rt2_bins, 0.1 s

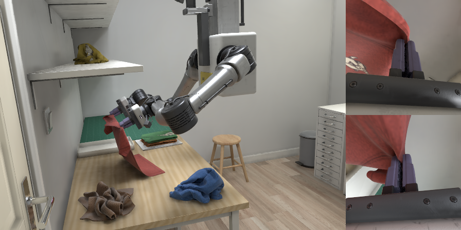R 550 -229 271, 91 0 -41, 41 10 91, 4. L 520 50 271, 91 0 -42, 41 10 91, 3. Base. Camera 601 1295 576, -24 -95 -22, -96 26 -6

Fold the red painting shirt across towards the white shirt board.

0 131 128 134 128 122 126 247 132 128 134 128 123 128 246 128 128 128
